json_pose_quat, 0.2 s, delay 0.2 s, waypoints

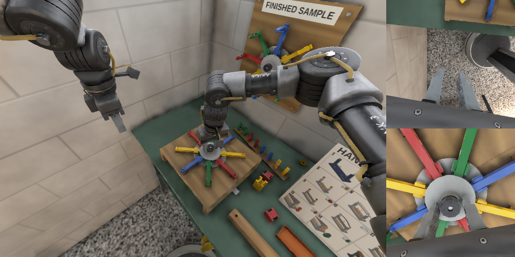R 518 -73 132, 0 0 -100, -37 93 0, 40. L 451 213 336, 0 0 -100, -86 -51 0, 24. Base. Head 0 47. Camera 130 0 665, 68 0 -73, 0 -100 0
{"right": {"position": [0.518, -0.073, 0.132], "rotation": [0.000, 0.186, -0.983, 0.001], "gripper": 0.040}, "left": {"position": [0.451, 0.213, 0.336], "rotation": [0.001, 0.870, -0.493, 0.000], "gripper": 0.024}, "base": [0.000, 0.000, 0.000], "head": [-0.001, 0.822]}

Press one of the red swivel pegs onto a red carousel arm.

{"right": {"position": [0.518, -0.072, 0.135], "rotation": [0.000, 0.370, -0.929, 0.001]}, "left": {"rotation": [-0.001, 0.870, -0.494, -0.002]}}
